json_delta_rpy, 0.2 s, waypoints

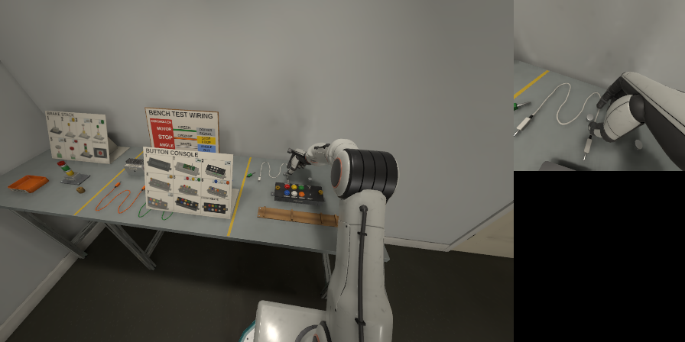R 829 98 906, 7 36 -93, 100 -6 5, 23, tips 21 36 177, 21 98 178, 9 62 105, -14 57 94, -31 56 84. Base. Head 8 41. Camera 26 168 1578, 75 11 -66, 14 -99 0

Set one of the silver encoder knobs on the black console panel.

{"arm": {"position": {"x": 0.2, "y": 5.1, "z": -12.1}, "rotation": {"roll": -0.5, "pitch": 0.0, "yaw": 0.0}, "thumb": {"thumb_x": 0.7, "thumb_y": 0.6, "thumb_z": 0.0}, "index": {"index_x": -0.2, "index_y": -0.5, "index_z": -0.1}, "middle": {"middle_x": -0.1, "middle_y": -0.1, "middle_z": -0.2}, "ring": {"ring_x": -0.1, "ring_y": 0.0, "ring_z": 0.1}, "little": {"little_x": 0.6, "little_y": 0.0, "little_z": -0.6}}, "head": {"pan": -0.1, "tilt": 0.0}}
